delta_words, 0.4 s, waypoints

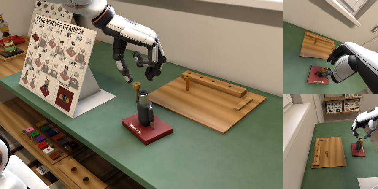R -40 389 819, 0 100 0, 96 0 26, 38, tips 22 36 176, 34 96 178, 9 95 178, -14 57 93, -31 56 84. Base. Camera 566, -4 49 87, 100 8 0

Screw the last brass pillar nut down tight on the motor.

R right 20 up 10 away 30 ccw 14 close 7t500506500i500497500m500497500r500500499l501500499 B500500500
